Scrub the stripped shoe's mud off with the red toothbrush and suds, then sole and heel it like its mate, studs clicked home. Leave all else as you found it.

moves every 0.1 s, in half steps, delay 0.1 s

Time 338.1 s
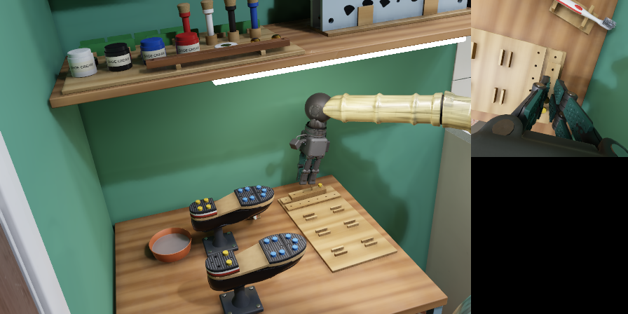C528 R541676542480598495474500597011e658615484

R497462417e532472485
R493460402e528466483
R488460397e523460480
R484462397e515460479
R479462396e507464481
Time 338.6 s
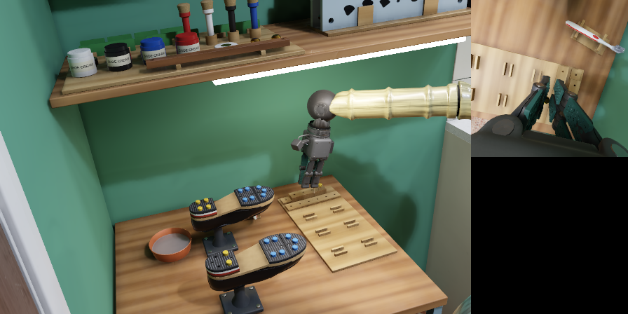C528 R540666518480598496474499597011e665605479

R475462397e499464482
R474462397e493462481
R470462398e487460480
R466464398e481462481
R464464400e475464482
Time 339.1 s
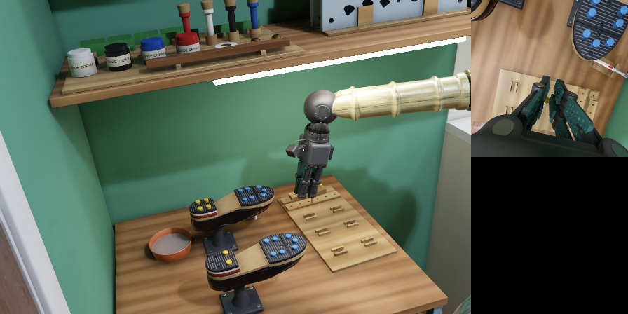C528 R533656490480598495474499597011e663594473

R460466401e469464481
R456466402e462462478
R454468404e458462476
R451468407e452464475
R447470407e446466476
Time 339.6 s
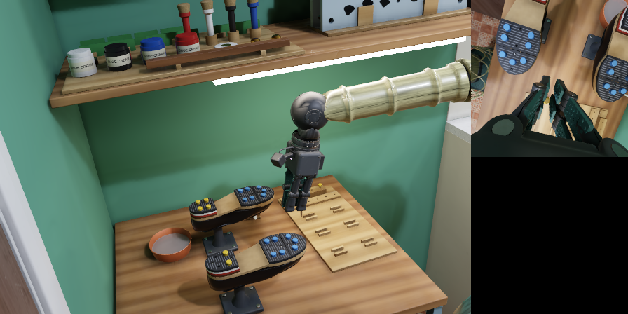C528 R522647463481598495474500597011e652583467

R441474410e439468475
R436476413e433470472
R428480418e425474471
R421484423e418478470
R414494433e410488472
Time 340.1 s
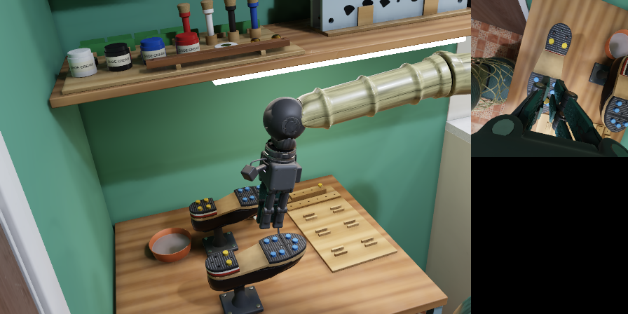C528 R506641442481598495474500597011e637576461

R408504446e407496472
R403514465e403506477
R406522481e408516482
R424524496e429520489
R448520504e453518495
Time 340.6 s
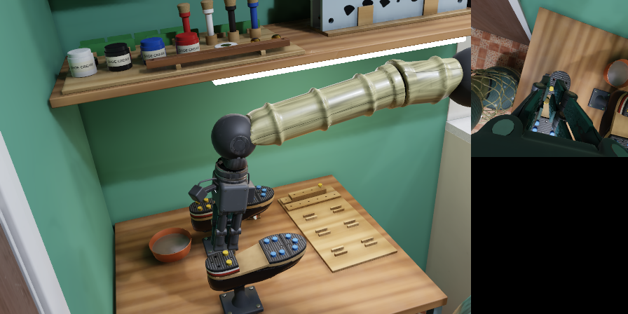C528 R479644428481598494474501597011e607577453

R475510506
hold
hold
hold
hold
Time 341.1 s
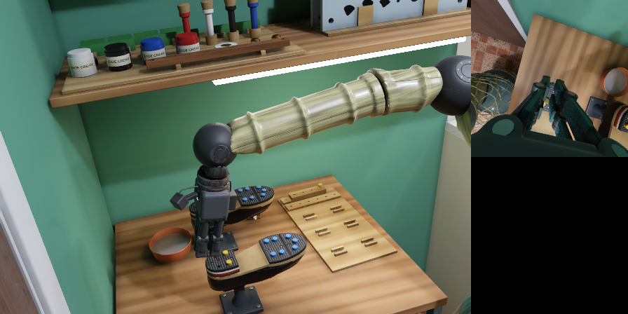C528 R474646429480598495474500597011e604579453

hold
R500504500
R498508502
R498512502
R500512500
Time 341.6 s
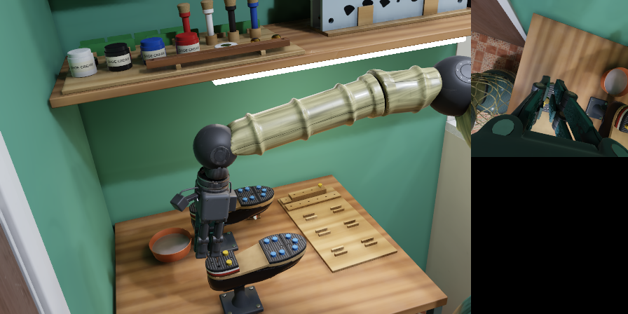C528 R474648430480598494474500597011e604579453

R502512500
R500512500
R500512500
R500510500
R500508500
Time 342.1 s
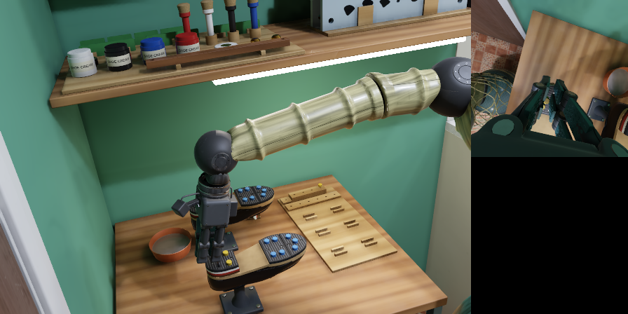C528 R474651429481598494474500597011e604580453

hold
hold
hold
R498510500
R498520500
R498524500e497512507
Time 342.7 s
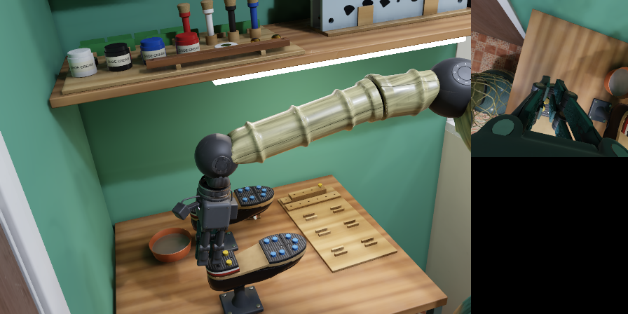C528 R474653429481598494474501597011e603580454

R498524500e497512507
R498524500e497508505
R494526501e495506505
R494526503
hold
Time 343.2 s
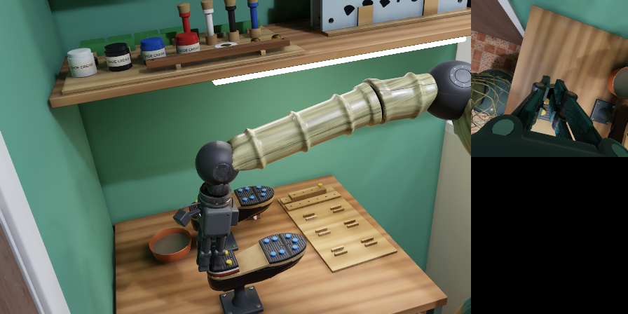C528 R474656429481598495474500597011e602581454

R494526503
hold
R494524503
R496512501
R498498500
R498496500
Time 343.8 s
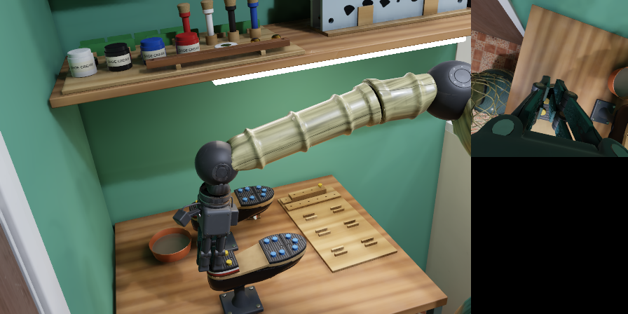C528 R474656429481598495474501597011e603581454

hold
hold
R498496500500500500510
R498496500500500502507
R498496500
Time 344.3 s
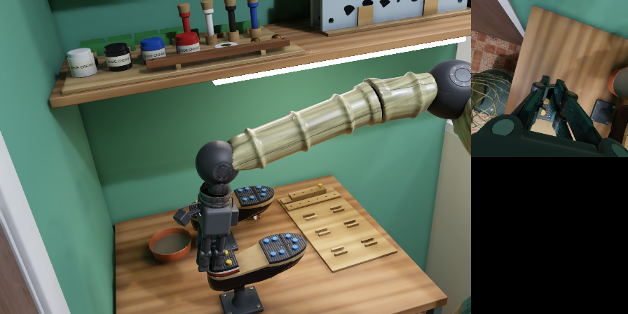C528 R474655429481598494474500597018e603581454

hold
hold
hold
R502488502
R509476507
R530474522e532496511
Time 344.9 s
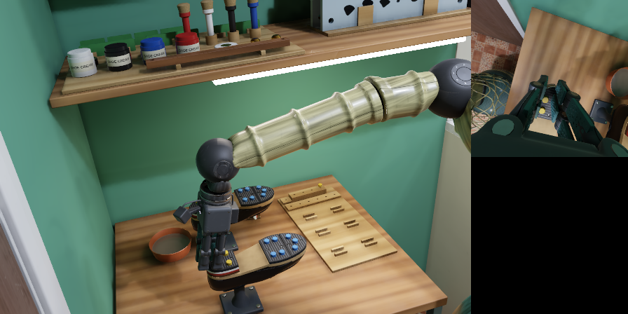C528 R475652430480598495474500597018e604580454

R550482537e552500522
R568490556e569502529
R575494567e578506532
R576498573e580510534
R577504577e578514532
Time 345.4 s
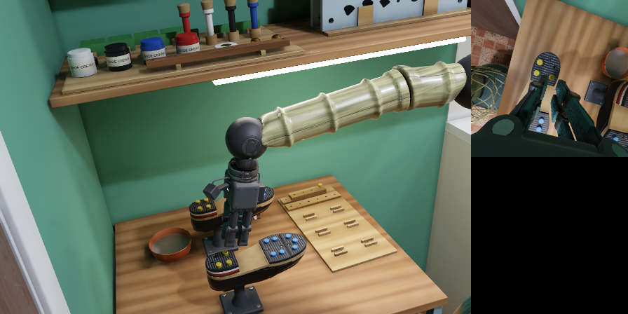C528 R492650445479598495474500597018e624581462

R573508579e575516529
R570510582e569522528
R566514583e565524526
R564518585e561526525
R560520586e556528521
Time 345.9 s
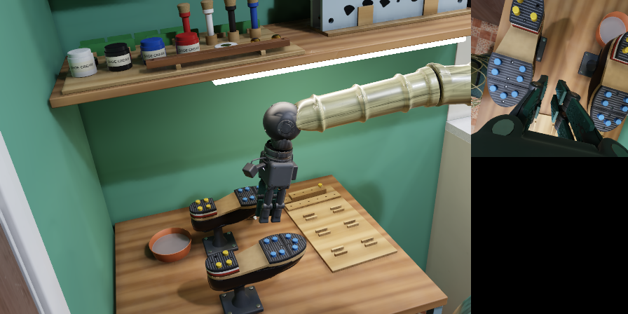C528 R511653468480598494474500597018e644587470

R558522588e552530520
R555526591e546532521
R551526591e542532520
R549528591e535534519
R547530592502500498500e529536518
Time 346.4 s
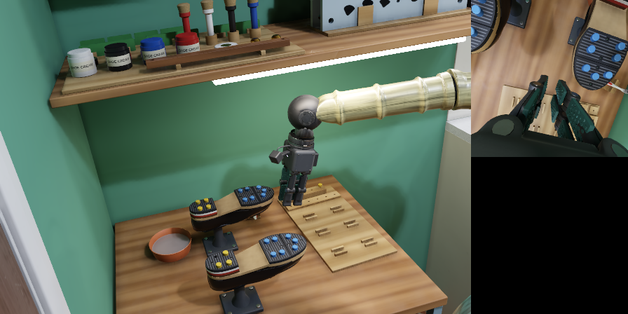C528 R526660493480598494474500597018e657596475

R543532594
R539534593
R539534593e517536518
R537534593e513540518
R535534596e507538517
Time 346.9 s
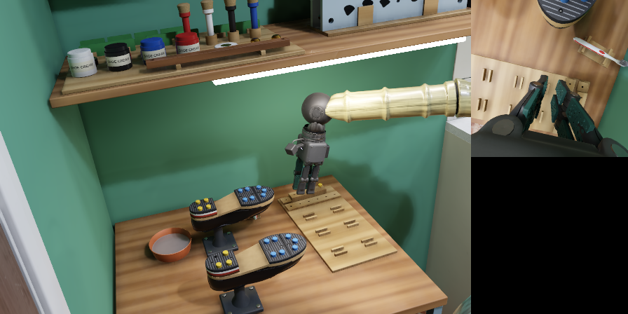C528 R538669520480598494474500596018e662607480

R535532594e503536516
R535530592
R534526588
R527518571
R520510548
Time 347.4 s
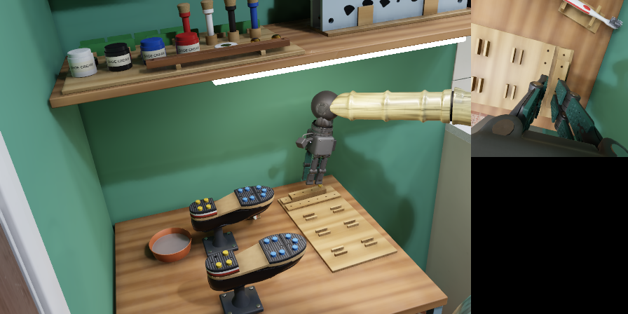C528 R547676544480598494474500596018e661615484

R510504523
hold
hold
R498498498500500500500
R498500500
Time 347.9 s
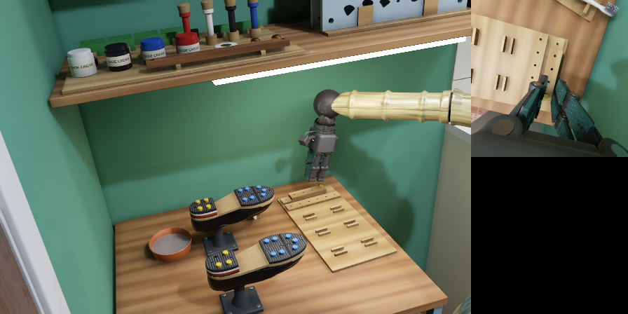C528 R548677547480598495474500596018e661616484

R500512500e503512504
R500524498
R500526498
R500520498
R500512498
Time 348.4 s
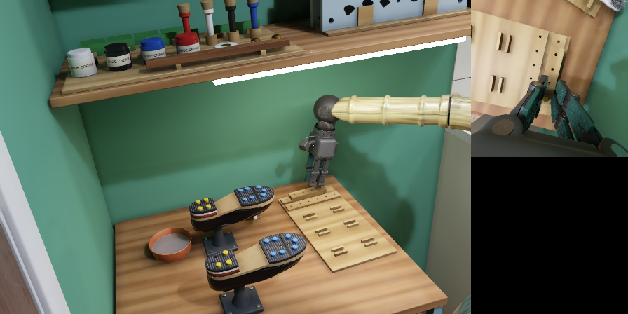C528 R548682546480598495474500597018e661618485

R500508500
hold
R500500500500500500482
hold
hold
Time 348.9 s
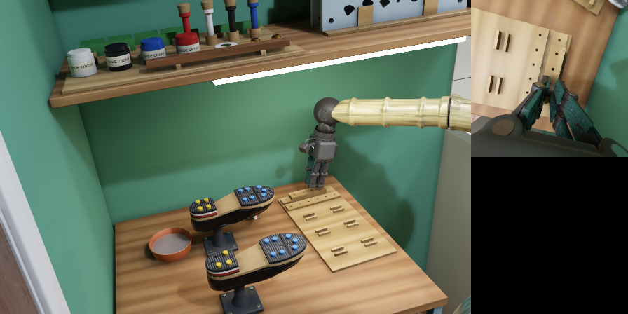C528 R548683547480598495474500597011e661619485

hold
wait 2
R500482498
R499464496
R504462487
R508472472e521486493
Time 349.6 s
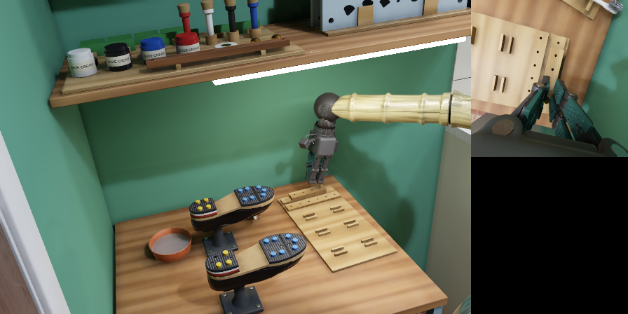C528 R548677545480598495474500597011e662616484

R512476446e537482488
R511474419e546474483
R505470404e543466479
R494468398e531466481
R482468398e517466481
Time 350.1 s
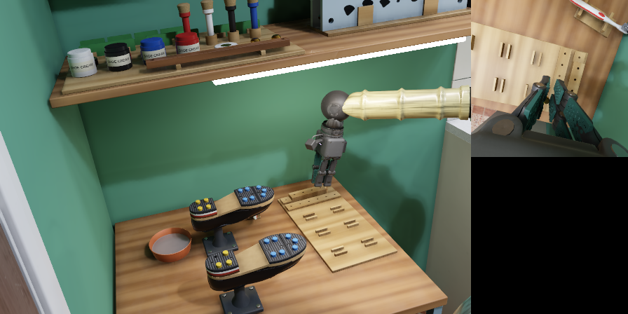C528 R550670524480598495474499597011e673608479

R472468399e503466483
R464468400e490466485
R456466404e479464485
R449466409e470464487
R444466414e461464486
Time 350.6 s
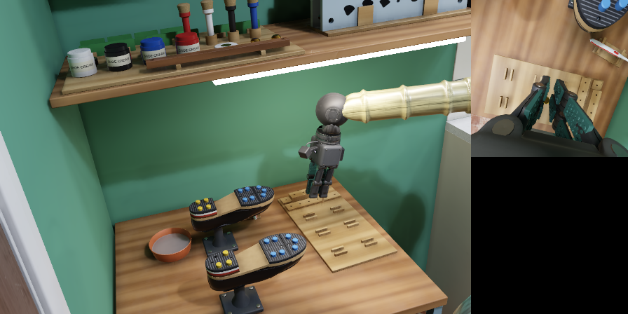C528 R540661498480598495474500597011e669598475

R438468415e453466487
R434468417e447468486
R433468422e441468485
R429468424e437468484
R426468427e431470485
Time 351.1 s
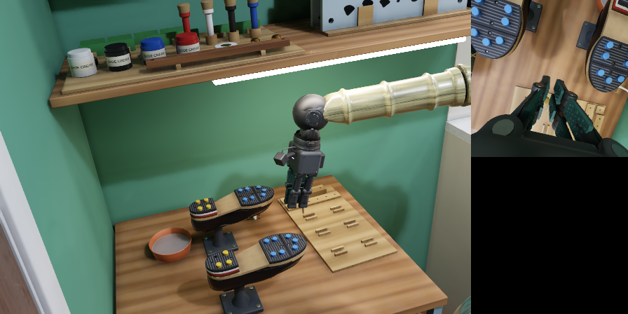C528 R522653475481598495474500597011e654589471

R422472429e426474483
R419474434e424476480
R417472436e421478476
R415474437e419480474
R415478439e417484473
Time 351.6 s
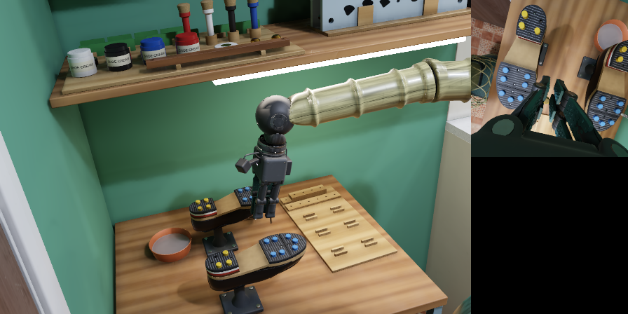C528 R503646459481598495474500597011e637583466

R412482441e414488471
R412484443e414492469
R412492443e414496469
R419502446e420502470
R441514459e442506479
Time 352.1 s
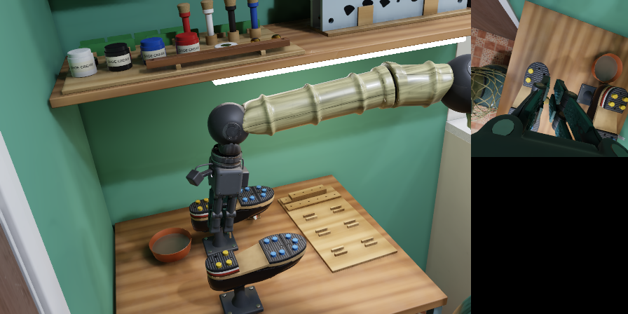C528 R479642442481598494474501597011e612580458

R465522473
R488516488
R497506496
hold
hold
hold
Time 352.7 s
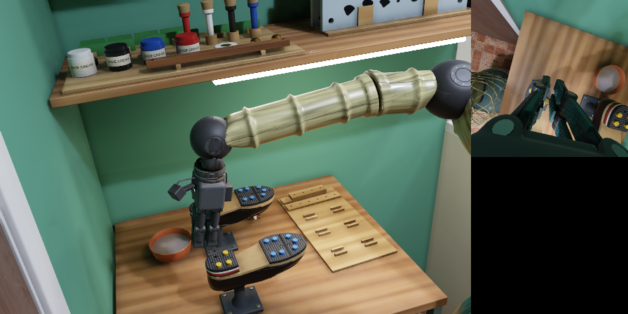C528 R472646437480598494474500597011e603581454

hold
R500504500
R500508502
R500510500
R500512500
R500512500
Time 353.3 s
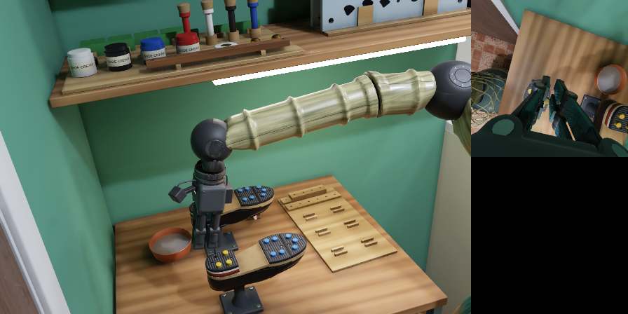C528 R472648437481598494474500597011e603582455

R500512500
R500512500
R500512500
hold
R500512500500500500500
hold
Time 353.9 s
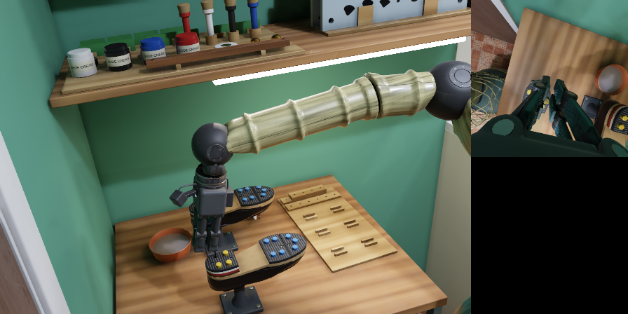C528 R472650437480598495474500597011e603582455

hold
R500500500
R500492500
R502490500
R504494499e503504506
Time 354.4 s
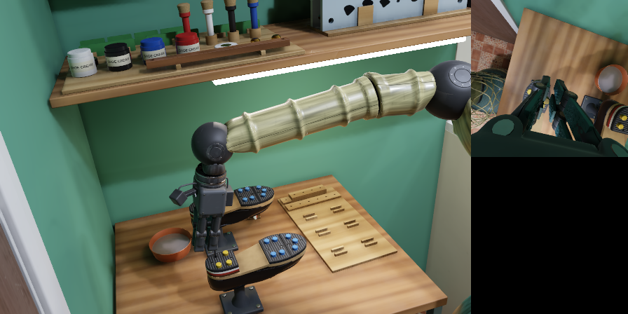C528 R472648437480598495474500597011e603581454

R502504502
R500512502
R500512498
R500512498
hold
